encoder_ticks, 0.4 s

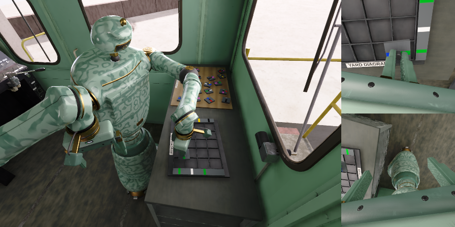R joints 153 74 -107 122 -115 141 -144, 362 -342 251, 0 1 -100, -64 -77 -1, 110. L joints 103 -11 -86 62 126 -114 122, 512 -113 79, 0 -1 -100, 21 -98 1, 11. Torso joints 238. Base. Camera 682 -442 662, -40 60 -69, 85 52 -5
3787,2887,835,3432,743,3649,414,110,3216,1926,1070,2749,3486,747,3437,11,238,0,0,2048

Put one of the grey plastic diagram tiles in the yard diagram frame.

3788,2888,835,3433,742,3650,413,110,3217,1926,1070,2751,3486,748,3439,0,238,-7,-1,2019
